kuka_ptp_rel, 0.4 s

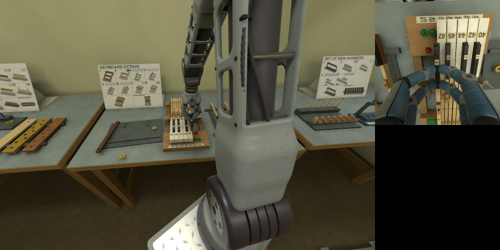R joints 23 21 119 0 41 -83, 715 -181 118, -1 0 -100, 51 86 0, 3, tips 18 -9 145, 18 9 146, -18 9 146, -18 -9 146. Torso joints 385. Base. Head -35 43. Camera 289 142 542, 60 -42 -68, -58 -82 0

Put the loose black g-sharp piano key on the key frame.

PTP_REL {A1 -0.02, A2 0.59, A3 0.29, A4 -0.01, A5 -0.88, A6 0.02}
GRIP(0.0)
